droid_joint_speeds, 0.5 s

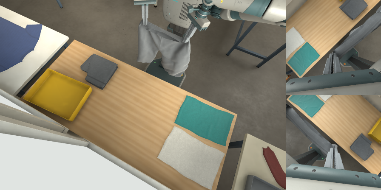R joints 132 45 -94 144 118 -76 63, 356 -151 1288, 16 13 -98, 56 -83 -2, 5. L joints 134 43 -97 144 117 -73 63, 359 139 1288, 18 -13 -98, -58 -82 1, 4. Torso joints 838. Base. Camera 1073 217 1986, -34 -17 -92, -48 88 1

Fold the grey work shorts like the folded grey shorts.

[-0.02, 0.00, -0.01, 0.02, -0.03, 0.01, 0.02, 1.00, -0.02, 0.00, -0.01, 0.02, -0.03, 0.01, 0.02, 0.98, -0.090, 0.000, 0.000, 0.000]
